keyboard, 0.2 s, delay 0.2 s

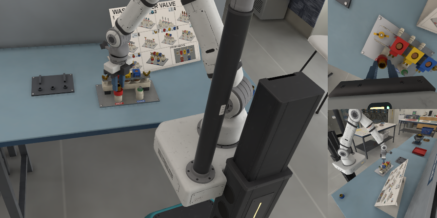R -111 817 1074, 0 100 0, 63 0 78, 26. Base. Camera 893, 6 65 76, 100 -9 0

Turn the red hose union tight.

> q22
